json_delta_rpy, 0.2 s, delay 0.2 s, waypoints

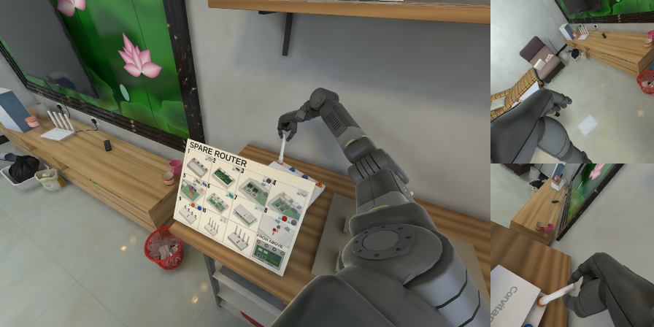R 499 -633 175, 4 1 -100, 99 10 4, 6, tips 15 32 124, 17 62 126, 7 44 69, -10 42 62, -22 41 56. L 296 417 426, 0 0 -100, -98 -17 0, 96, tips 15 12 123, 21 -106 124, 4 -106 125, -13 -107 122, -28 -104 102. Base. Head -39 40. Camera 67 -55 638, 58 -48 -66, -63 -77 1

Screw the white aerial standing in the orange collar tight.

{"right": {"position": {"x": 0.2, "y": 0.0, "z": 0.2}, "rotation": {"roll": -0.5, "pitch": -0.1, "yaw": 0.0}, "grip": 0.00, "thumb": {"thumb_x": -7.9, "thumb_y": 9.8, "thumb_z": -0.9}, "index": {"index_x": 8.4, "index_y": -9.1, "index_z": -1.4}, "middle": {"middle_x": 0.0, "middle_y": -0.1, "middle_z": -0.9}, "ring": {"ring_x": -0.1, "ring_y": 0.0, "ring_z": 0.0}, "little": {"little_x": 0.5, "little_y": 0.0, "little_z": -0.4}}, "left": {"position": {"x": 0.2, "y": -0.6, "z": 0.2}, "rotation": {"roll": -0.1, "pitch": -0.2, "yaw": -0.2}}, "base": {"forward": -0.5, "left": -0.2, "turn_left": 0.0}}
